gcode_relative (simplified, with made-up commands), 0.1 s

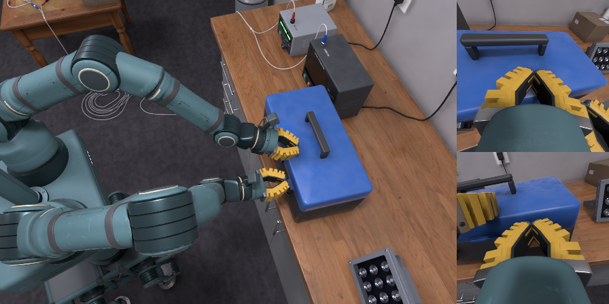R 627 -301 152, 94 -29 -16, -30 -95 0, 0. L 701 -240 184, 77 -53 -35, -57 -82 0, 0. Camera 346 -543 955, 22 43 -87, 87 -49 -3

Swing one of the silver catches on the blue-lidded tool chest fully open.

T2 G91 G1 X0.3 Y-0.1 Z-0.1
